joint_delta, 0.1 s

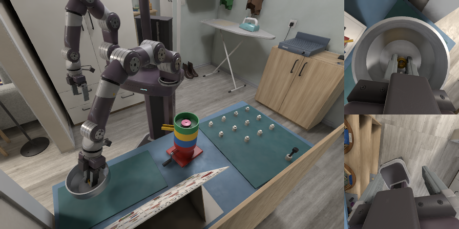R joints 13 -14 41 125 0 19 -1, 309 -244 211, 14 -3 -99, -21 -98 0, 94. L joints -8 56 16 65 -1 20 0, 647 107 104, 39 -5 -92, -14 -99 0, 22. Torso joints 715. Base. Camera 843 552 740, -70 -32 -64, -40 92 -1

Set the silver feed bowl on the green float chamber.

R500500500500500499500500 L526376547626500458504490 B500500500
